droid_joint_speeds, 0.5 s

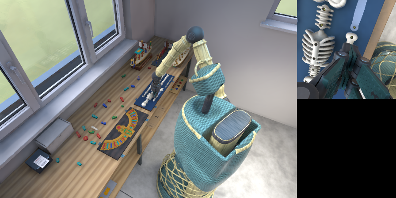R joints 143 4 18 121 -31 -26 108, 612 -98 50, 1 1 -100, -93 -38 -1, 0. Torso joints 524. Base. Camera -313 748 1348, 52 -43 -73, -63 -78 1

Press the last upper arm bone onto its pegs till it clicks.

[-0.09, -0.05, -0.04, -0.01, 0.00, 0.10, 0.00, 1.00, 0.000, 0.000, 0.000, 0.000]
